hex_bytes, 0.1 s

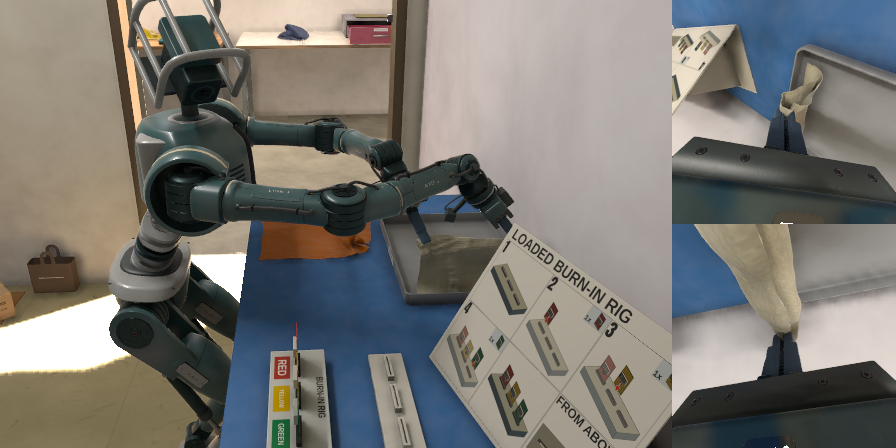R 403 600 1230, 65 76 0, -7 5 100, 2. L 198 601 1221, 41 77 -49, 5 51 86, 3. Base. Camera 742, 0 42 91, 100 0 0

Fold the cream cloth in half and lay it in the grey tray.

84F8C386D7EA7F67A1F5E8288F28217E9804807F2C800800800
